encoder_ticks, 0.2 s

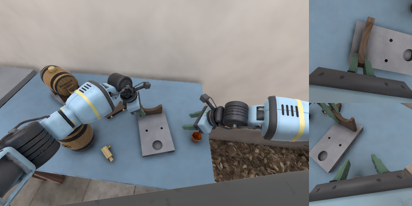R joints 89 61 -98 115 -127 31 20, 481 -202 64, 43 47 -77, 75 -67 1, 64. L joints 81 10 -67 64 -111 75 -41, 571 0 46, 2 -34 -94, -100 -6 0, 15. Torso joints 444. Base. Camera 168 -9 592, 64 -8 -77, -12 -99 0
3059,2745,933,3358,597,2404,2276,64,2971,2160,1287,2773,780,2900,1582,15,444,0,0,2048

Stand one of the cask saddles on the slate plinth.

3059,2745,932,3358,597,2403,2276,64,2969,2161,1287,2776,777,2898,1590,30,444,0,0,2048
